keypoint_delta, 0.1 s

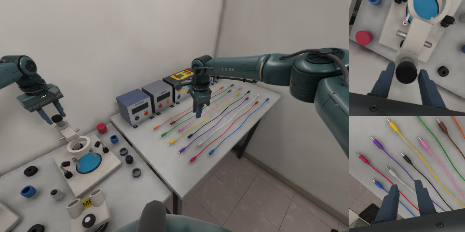R 97 409 494, 0 100 0, -24 0 97, 28. L -471 387 439, 0 100 0, -50 0 -86, 41. Base. Camera 1371, 0 65 76, 100 0 0

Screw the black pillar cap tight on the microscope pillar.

R500500499500500501500499501 L500500500530501492471501509 B500500500
